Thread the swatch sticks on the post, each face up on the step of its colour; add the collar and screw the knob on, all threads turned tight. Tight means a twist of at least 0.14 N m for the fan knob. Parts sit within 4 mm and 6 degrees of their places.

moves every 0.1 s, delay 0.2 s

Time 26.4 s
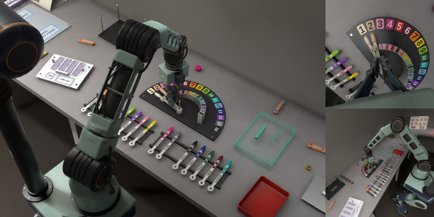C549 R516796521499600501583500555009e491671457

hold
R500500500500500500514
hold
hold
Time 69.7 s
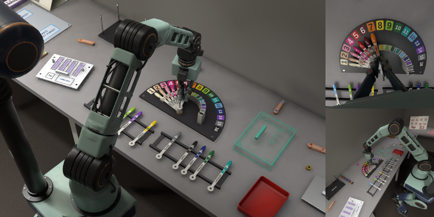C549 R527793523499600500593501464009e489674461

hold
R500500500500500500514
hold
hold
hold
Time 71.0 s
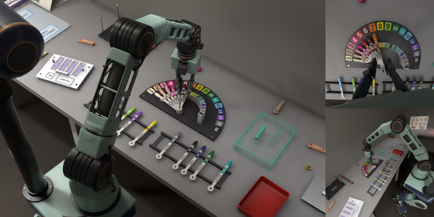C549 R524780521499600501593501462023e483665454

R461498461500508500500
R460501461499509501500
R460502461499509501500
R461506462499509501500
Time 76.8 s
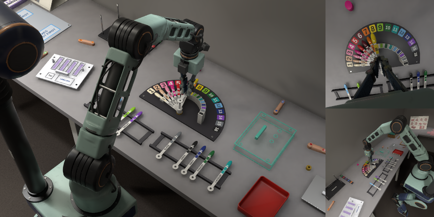C549 R529784522500600501585501447009e486670459

R500517500
R500514500
R500508500
R500503500
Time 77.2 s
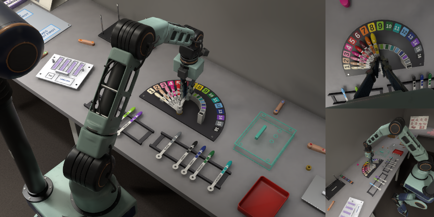C549 R529790522499600501585501447009e487673461

hold
hold
R500500500500500500514
hold
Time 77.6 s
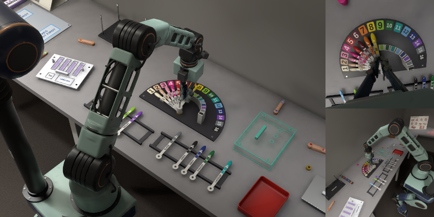C549 R529793522499600501585501447009e488674461

hold
hold
R500499500
R500494500
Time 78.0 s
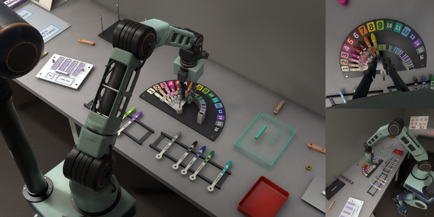C549 R529793522499600501585501447023e488674462

R500485500
R497472499
R491464497
R475471491500502500500
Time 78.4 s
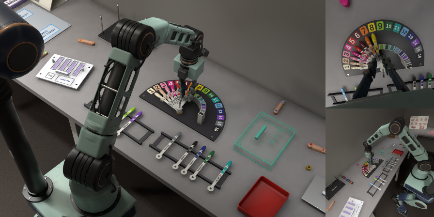C549 R529788521499600501585501447023e487672460

R459485485500503500500
R450495484500502500500
R449498483499503500500
R449500482499503501500
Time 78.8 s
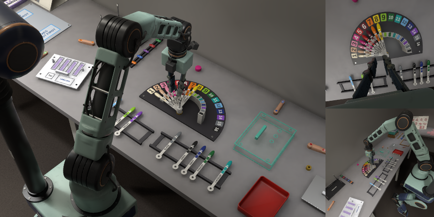C549 R515778517500600502583501444023e479663453

R448500482500503501500
R449501482500503501500
R449503482499503501500
R450507483499503501500
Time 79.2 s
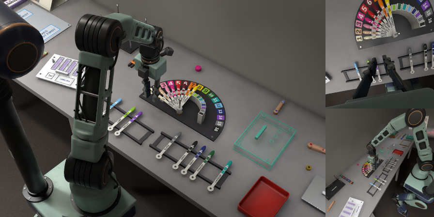C549 R489778508500600501580501440023e466655442

R452512484
R460520486500502500500
R470526489
R483524494
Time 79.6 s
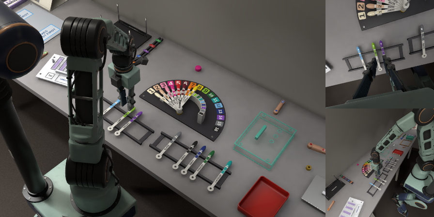C549 R469783501500600501578501437023e460653438

R495518498
R500509500
hold
hold
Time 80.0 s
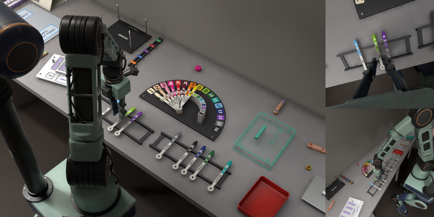C549 R465791499500600501578501437023e459654442

R500503500
R500508500
R500514500
R500517500
R500515500
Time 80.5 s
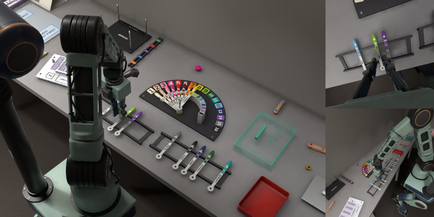C549 R465793499500600501578501437023e459655444

R500509500500501500500
R500504500
hold
hold
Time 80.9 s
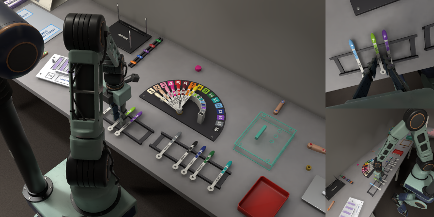C549 R465799500499600501577501437023e460658449

R500500500500500500477
hold
hold
hold
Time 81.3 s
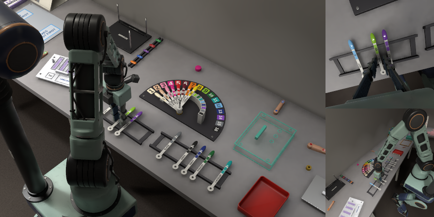C549 R465799500499600501577501436020e460658449

hold
hold
R500499500
R500494500
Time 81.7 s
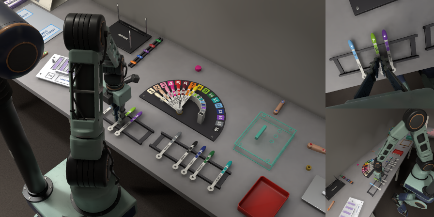C549 R465799500499600501577501436009e460658449

R501486501
R503473502
R508463503
R520460506
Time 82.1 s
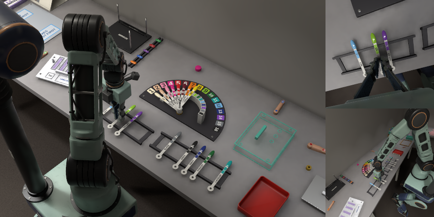C549 R465795500500600501577501436009e459657447

R532463510499501500500
R541476513
R547488515500502500500
R551496516
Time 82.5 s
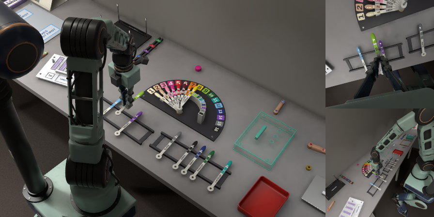C549 R476778503500600501577501436009e461652437

R552499516500502500500
R552501516
R551501516500501499500
R551501516501502499500
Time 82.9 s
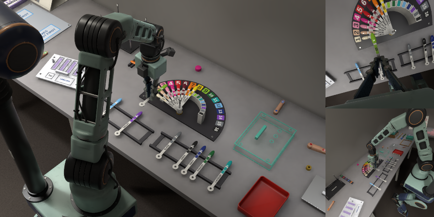C549 R498776510498600500575501434009e469656443

R550502516501502499500
R548504514
R541506513500501499500
R527508509
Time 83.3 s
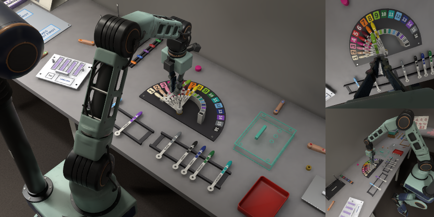C549 R520777517499600500573501432009e479663452

R514509504
R505506501
hold
hold
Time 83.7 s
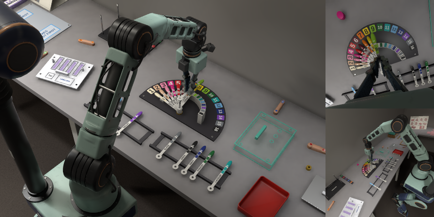C549 R531780520499600500573501431009e486669457

hold
hold
R500503500
R500505500
R499508500
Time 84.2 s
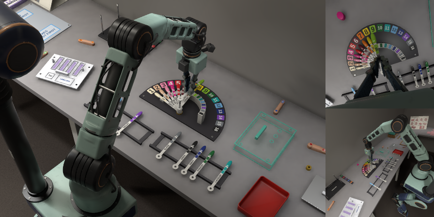C549 R531780520500600501573501431009e486669457

R499510500
R500511500
R500512500
R500514500e500505506
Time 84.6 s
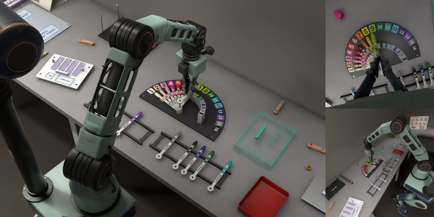C549 R530785520499600500573501431009e487671459

R500516500e500506507
R500513500
R501508500
R500503500
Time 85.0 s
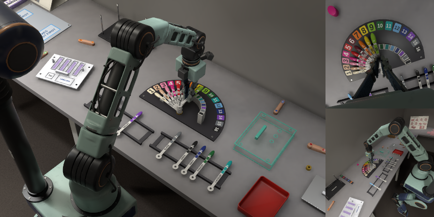C549 R530791520499600500573501431009e487673461

hold
hold
hold
R500500500500500500514
hold
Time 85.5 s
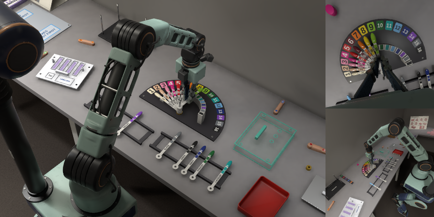C549 R530792520499600501573501431009e487673461

hold
hold
hold
R500495500
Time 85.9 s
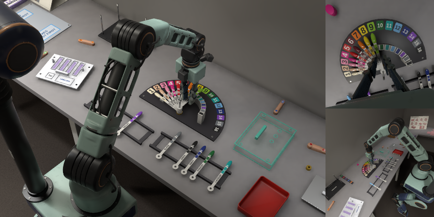C549 R530792520499600501573501431023e487673461

R500487499
R500475498
R501467493
R503472477500499500500
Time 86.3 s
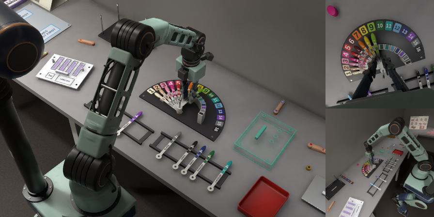C549 R530789520499600501573501431023e487672460

R505484461500498501500
R507493452500498501500
R506498449500498500500
R506500449500497500500
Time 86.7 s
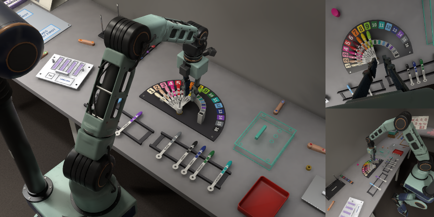C549 R532778510499600501574501433023e484664451

R506499450499497500500
R506500449499498500500
R505500450499498500500
R506501449499497500500
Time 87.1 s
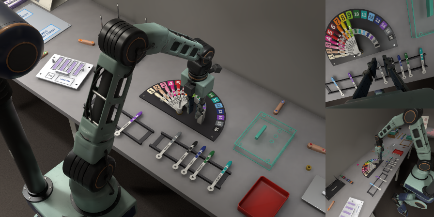C549 R534778488500600502577501436023e483657438

R506504450499497500500
R506509450499498500500
R506513454499498500500
R504520463499498500500
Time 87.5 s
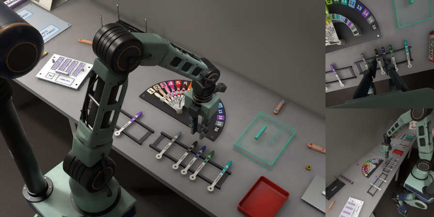C549 R537779463500600501579501439023e481652426

R503526473
R502523486
R500516495
R500507499500499500500
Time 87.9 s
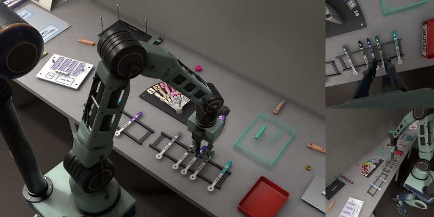C549 R539787449500600501581501441023e485653425

R500502500
hold
hold
hold
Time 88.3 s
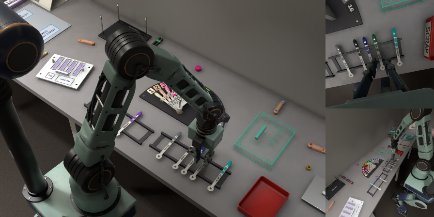C549 R539791448500600501581501441023e487654426

R500503500
R500507500
R500513500
R500517500
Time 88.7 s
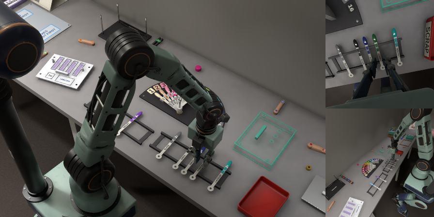C549 R539792448500600501581501441023e488655427

R500515499
R500510499
hold
hold
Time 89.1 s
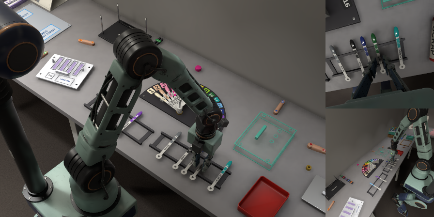C549 R539799448499600501581501442023e493657429

R500500500
R500500500500501500477
hold
hold
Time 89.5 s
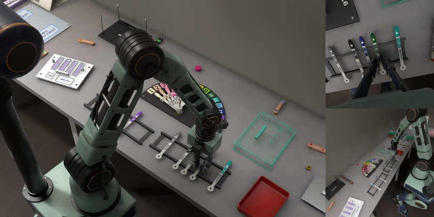C549 R539799448500600501581501441023e493657429

hold
hold
hold
R500497500
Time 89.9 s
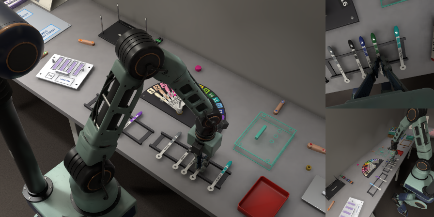C549 R539799448500600501581501441009e493657429

R500490501
R500479503
R499466507
R499460516500502500500
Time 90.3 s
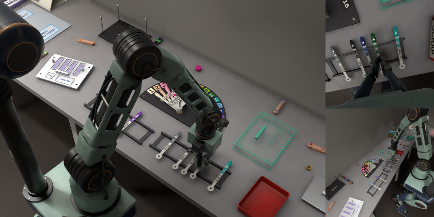C549 R539796448500600501581501441009e491657428

R497461529500504501500
R496471540499505501500
R496482549500506500500
R495493553500507500500
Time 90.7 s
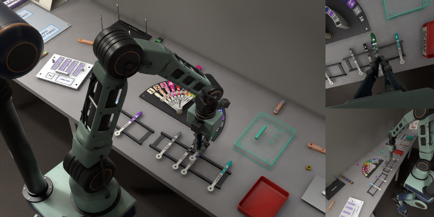C549 R538778460500600500577500437009e481652426

R495498555500507500500
R495500555501507500500
R495501555501507500500
R495501554501507500500
